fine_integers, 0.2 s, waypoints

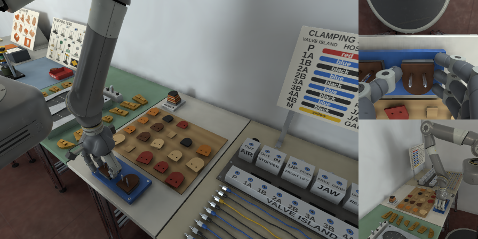R 309 8 849, 2 0 -100, 24 97 0, 53, tips 0 -40 176, 30 36 178, 0 37 178, -30 37 178. Base. Camera -42 -445 1451, 72 35 -60, 44 -90 1
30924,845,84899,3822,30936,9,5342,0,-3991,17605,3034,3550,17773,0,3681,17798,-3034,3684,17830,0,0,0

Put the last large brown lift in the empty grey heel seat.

30931,848,83990,3830,30923,14,3846,0,-3595,17489,3034,3572,17774,0,3362,17732,-3034,3523,17785,-4,0,0
